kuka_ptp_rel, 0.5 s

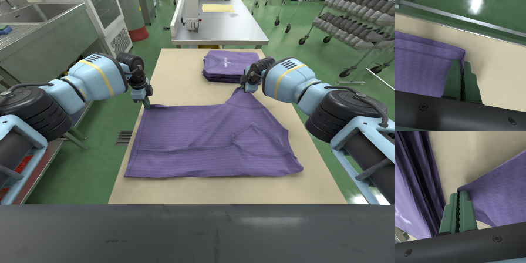R joints 106 16 -89 35 -109 46 115, 804 -249 835, 59 1 -81, -81 -1 -59, 2. L joints 108 22 -88 49 -96 83 117, 664 240 822, -1 -1 -100, 100 0 -1, 3. Torso joints 396. Base. Head 0 55. Camera 190 0 1289, 57 0 -82, 0 -100 0

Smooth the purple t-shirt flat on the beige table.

R: PTP_REL {A1 3.10, A2 6.95, A3 -1.43, A4 14.22, A5 -3.16, A6 4.55, A7 8.18}
R: GRIP(0.0)
L: PTP_REL {A1 0.86, A2 4.29, A3 -0.01, A4 8.92, A5 -1.50, A6 -1.21, A7 4.76}
L: GRIP(0.0)
